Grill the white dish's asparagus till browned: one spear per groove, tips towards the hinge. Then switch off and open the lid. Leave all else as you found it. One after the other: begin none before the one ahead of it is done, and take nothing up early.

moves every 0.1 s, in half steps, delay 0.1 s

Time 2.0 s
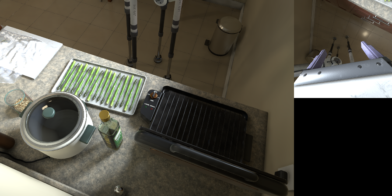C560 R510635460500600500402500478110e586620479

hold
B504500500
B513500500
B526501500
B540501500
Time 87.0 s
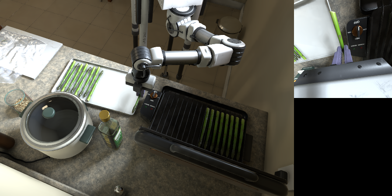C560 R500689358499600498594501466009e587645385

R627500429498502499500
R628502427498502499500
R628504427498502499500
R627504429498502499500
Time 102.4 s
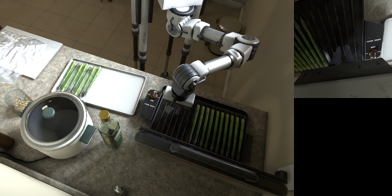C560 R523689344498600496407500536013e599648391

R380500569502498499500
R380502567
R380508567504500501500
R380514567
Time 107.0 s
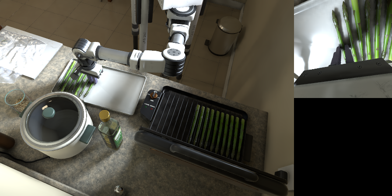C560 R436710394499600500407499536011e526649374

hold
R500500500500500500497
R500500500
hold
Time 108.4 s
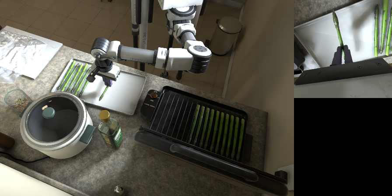C560 R463696378499600499407499536009e557643375

R623468429498500499500
R623470427
R625478428
R625486428498500499500
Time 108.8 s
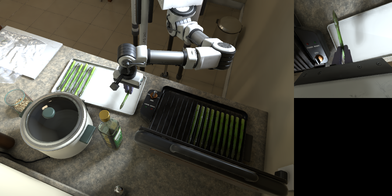C560 R487690364498600498407499536009e580645381

R625494428
R625500428498502499500
R626504426
R628504427498500499500
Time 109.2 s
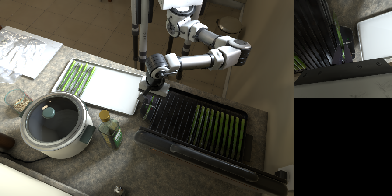C560 R512689349498600497407499537009e596650389

R627504429
R622504431496500499500
R603502440
R578502454
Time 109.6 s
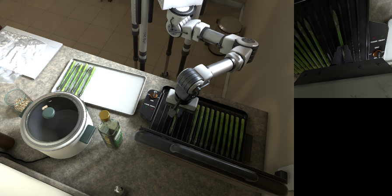C560 R537690335498600496407499537009e606653395

R543502475
hold
hold
hold
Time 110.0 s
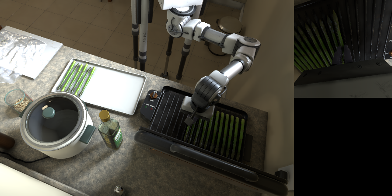C560 R545690330498600496407500537009e607654396

hold
hold
hold
R498498499
hold
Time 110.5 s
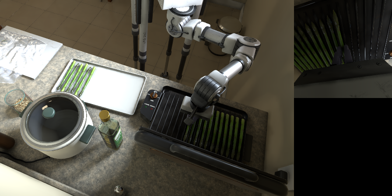C560 R544690330498600495407500537009e607654396

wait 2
R501504502
R501508502
R501510504
R501510504
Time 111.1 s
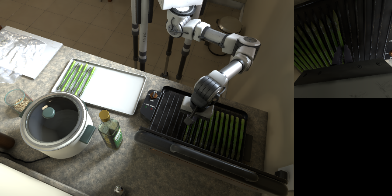C560 R544691330498600495407500537009e607654396

R501512504
R501512502
R502512501
R502512501
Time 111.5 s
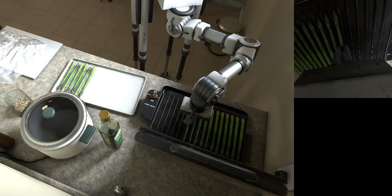C560 R545693331498600495407500537009e608656397

R500510500500498500504
hold
R500502500500500500500
R500500500
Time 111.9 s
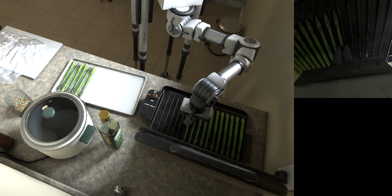C560 R545695331498600495407500536013e608656397

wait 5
R502500501
hold
hold
hold
R488478505
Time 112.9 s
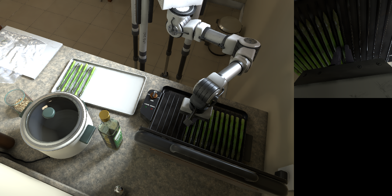C560 R545695331498600495407500537013e608656397

R468460516
R432462534
R400482552502498501500
R382496564e456474471
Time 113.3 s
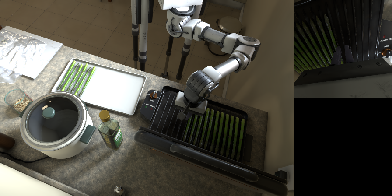C560 R533689337498600496407500536013e604652394

R379498565502496499503
R379498567
R377500566502496501500
R377504564
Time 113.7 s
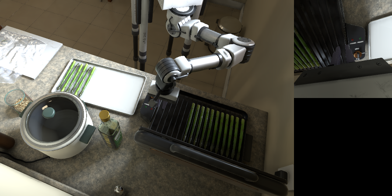C560 R509688351499600496406500534016e592647387

R379506565502496501500
R379510565
R382516564502496501500
R382524564
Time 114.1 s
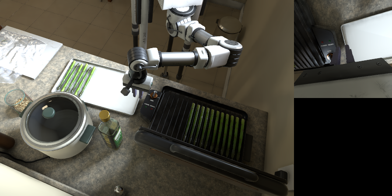C560 R485690364500600497405500532016e575643379

R382528562504496501500
R382530564
R382532564502496501500
R382532564
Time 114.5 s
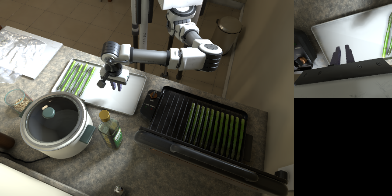C560 R462696377500600499405500530016e553643374

R382532562502496501500
R384532562
R387532559
R406526552
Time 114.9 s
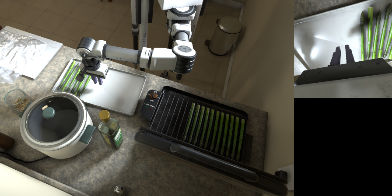C560 R436704391501600500404501528016e528645374

R429518538
R461510520
hold
hold
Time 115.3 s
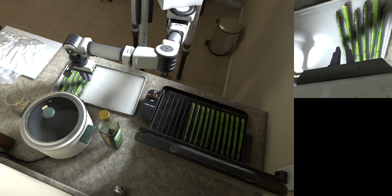C560 R429706394500600500404500528016e518647376

hold
hold
hold
R498504499
R498508499500502500500
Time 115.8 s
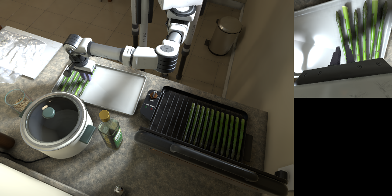C560 R429706394500600500404500528016e518647376

R499512498500504500500
R499512498500506500500
R499512498
R500512500
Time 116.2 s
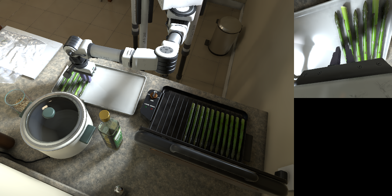C560 R429708394500600500405500531016e518648376

R500512500
R500512500
hold
hold
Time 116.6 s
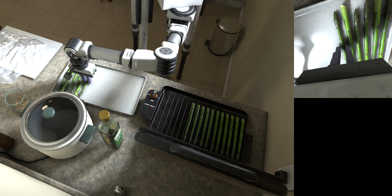C560 R429710394500600500405500531016e518649376

hold
R500500500500500500497
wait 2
R500500500500500500497
hold
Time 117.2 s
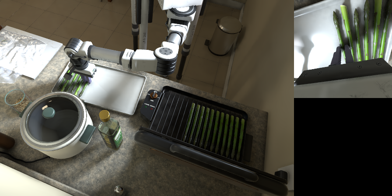C560 R429710394500600500405500531011e518649376

R500500500500500500497
hold
hold
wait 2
R512474493
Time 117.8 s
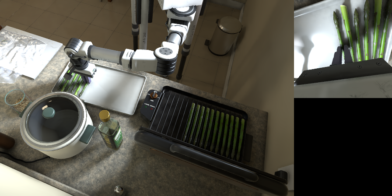C560 R429710394500600500405500531009e518649376

R532450482
R569444462
R604458445
R624466432500502500500
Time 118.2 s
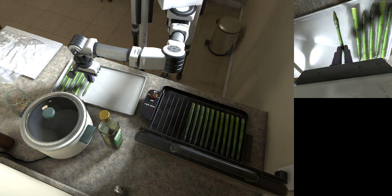C560 R441701387500600500405500531009e531645374

R626468430
R626468432498504499500
R626470432e623488515
R626470432498502499500
